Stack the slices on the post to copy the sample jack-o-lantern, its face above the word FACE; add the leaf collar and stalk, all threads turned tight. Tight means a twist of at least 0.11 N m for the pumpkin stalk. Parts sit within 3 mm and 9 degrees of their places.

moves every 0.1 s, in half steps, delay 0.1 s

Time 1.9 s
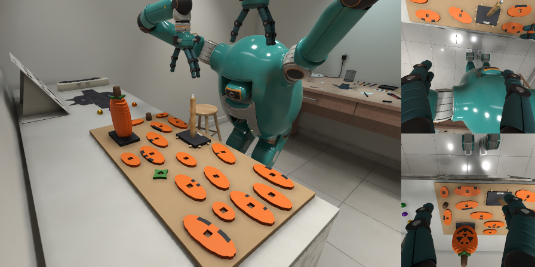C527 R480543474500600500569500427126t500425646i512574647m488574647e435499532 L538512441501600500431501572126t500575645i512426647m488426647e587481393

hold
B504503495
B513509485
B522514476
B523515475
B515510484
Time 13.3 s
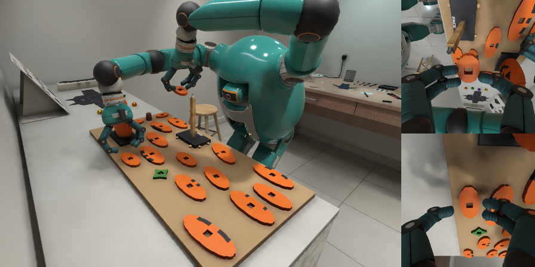C527 R439590396515597484573500569046t500468630i512531631m488531631e449536478 L480552432484592536420509440029t500525630i512476631m488481630e556497376

hold
hold
R502512501 L506500501498498499500
R502524501 L515500500495498497500
R502528501500498500500 L525500503492500494500
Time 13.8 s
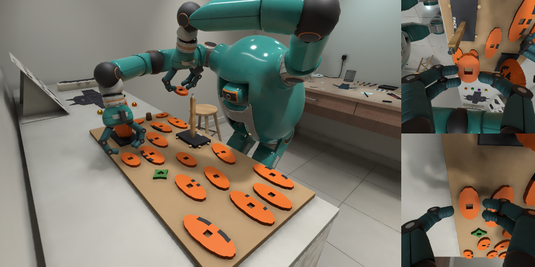C527 R439592396515597484573500569046t500468630i512531631m488531631e449536478 L481552432484592535421509440029t500525630i512476631m488481630e556497376

R502526501 L535502505488500492500
R502522501 L535502505488500492500
R502514501 L531500504490500493500
R500508500 L522500501492500494500
L513502501
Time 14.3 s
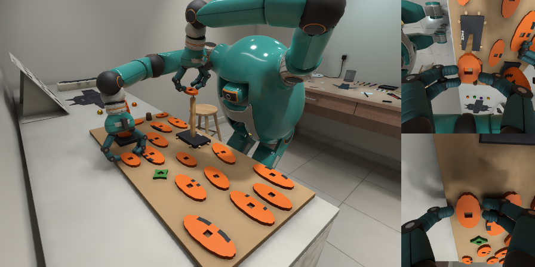C527 R440597397515597484572500569046t500468630i512531631m488531631e449540479 L490552433490596526421508439029t500525630i512476631m488481630e558493377

L506508501496500498500
L502514501498500499500
L500518500
L500522500
L500520500
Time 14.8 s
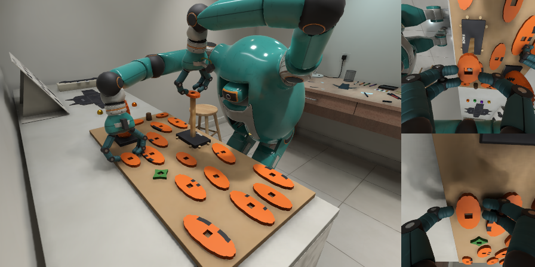C527 R440598397515597484572500569046t500468630i512531631m488531631e449540479 L491556433490596524421508439029t500525630i512476631m488481630e558494377

L500520500
L500524500
L500530500
L500540500
L500550500
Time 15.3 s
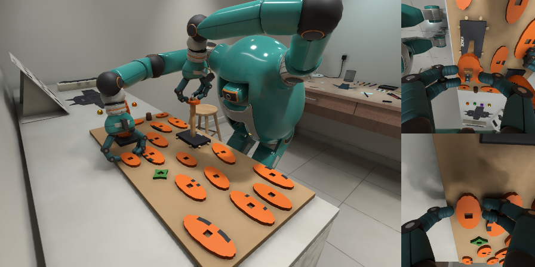C527 R440598397515597484572500569046t500468630i512531631m488531631e449540479 L491564433491596525421508439029t500525630i512477631m488481630e556497376

L498562499e489518495
L498572499e484520497
L500574500
L500572500
L498566499
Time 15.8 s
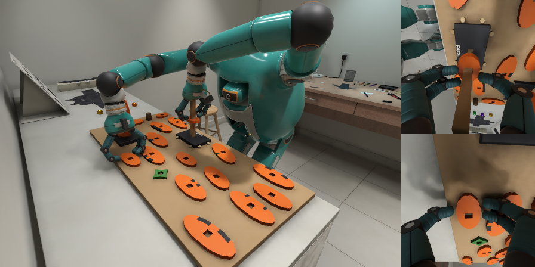C527 R440597397515597484572500569046t500468630i512531631m488531631e449540479 L491582433491596525421508439029t500525630i512476631m488481630e552504374

L498560499t500498498
L500548500t500498500i500501501m500498501
L500536500t500499500i500499501
L500526500
L500518500
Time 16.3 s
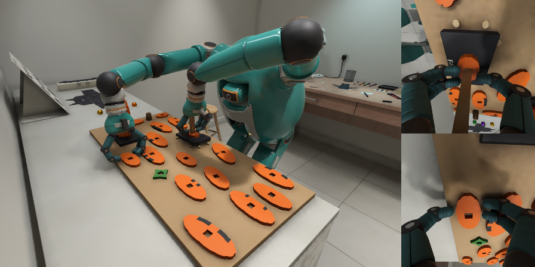C527 R440597396515598484572500569046t500468630i512531631m488531631e449540479 L491593433490596526421508439025t500522629i512480629m488479631e550510373

L500516500
hold
L499514502i500499503
hold
Rt500503500i500496500m500496500 Lt500505502i500493504m500496500
Ri500495500m500495500 Lt500515503i500484505m500488501
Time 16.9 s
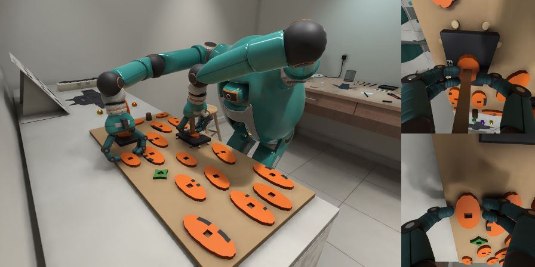C527 R440598397515598484572500569046t500468630i512531631m488531631e449540479 L491594433489596527422508439025t500522629i512480628m488479631e550510373

Ri500495500m500495500 L499516502t500517503i500481505
Rt500506500i500495500m500495500 L498514504t500517502i500479505
Ri500495500m500495500 L501510503495502496500t500504500i500480506
Rt500499500i500495500m500499500 L506502501495506496500t500498499i500480506
Rt500500499i500499499m500498499 L510490493495512496500t500495499i500489503
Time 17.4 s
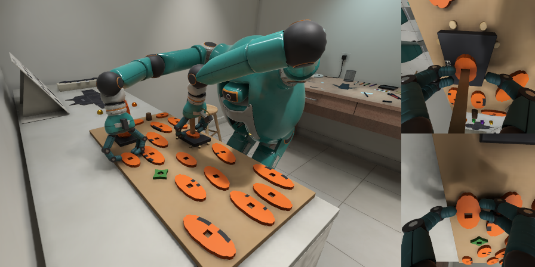C527 R440597396515597484572500569036t500472630i512525631m488526631e449540479 L491595432489596526421508439055t500538631i512463632m488468632e550511373

Rt500503498i500498499m500497499 L510476478496528498500i500503499
Rt500505498i500498499m500496499 L512476468496544500500i500509498
R500500500 L512484459496558500500i500509498e513500495
R500498500t500505499 L512490455496570500500i500506499e509504495
R500494500i500497499m500495498 L513494453497576501500e504512495
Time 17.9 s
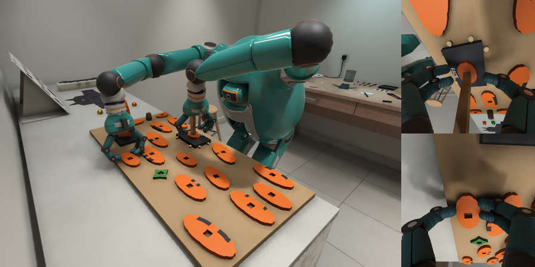C527 R440597397515597484572500569036t500472629i512524630m488526631e449540479 L494590426498597525406507467050t500533630i512464632m488467632e554510371

R500490500t500506498i500496499m500494498 L512496455497578501500e500516496
R502486501 L511498457497580501500e496510498
R500482500t500507497i500495498m500493497 L510498459497580501500
R500490500 L510500460497580501500
Rt500508497m500492497 L510500460499580502500
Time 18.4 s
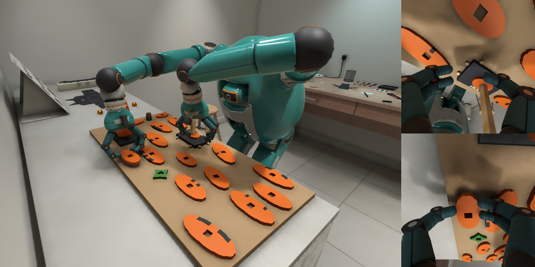C527 R440595397515597484572500569035t500472630i512523630m488526631e448539479 L497589414513597519408505538049t500534630i512467632m488467632e554513370

L510500460498580504500
Rt500510496i500494498m500491497 L511498463498580504500e503500499
L511498463499580502500e508498497
R500498500 L511498463501578503500e511500496
R498486490t500511495i500492497m500489496 L511500461502578501500e511502496
